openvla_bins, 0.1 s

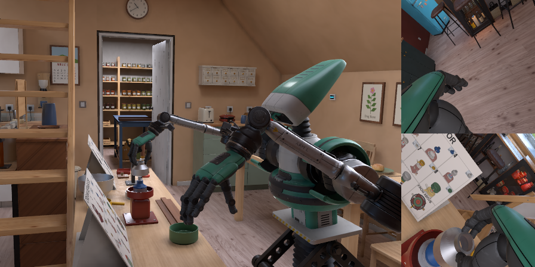R -262 124 1673, -11 98 16, -81 1 -58, 31, tips 15 25 124, 24 71 125, 6 70 125, -10 43 56, -22 42 51. L 20 169 822, -2 99 12, 89 -4 46, 96, tips 15 12 123, 21 -106 124, 4 -106 125, -13 -107 122, -28 -104 102. Base. Camera 598, 2 -99 -12

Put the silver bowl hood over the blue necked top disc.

128 128 128 128 128 128 42 128 128 128 128 128 128 128 128 128 128 128 128 128 128 128 128 128 128 128 128 128 255 128 128 128 128 128 128 128 128 128 128 128 128 128 128 128 128 128 128
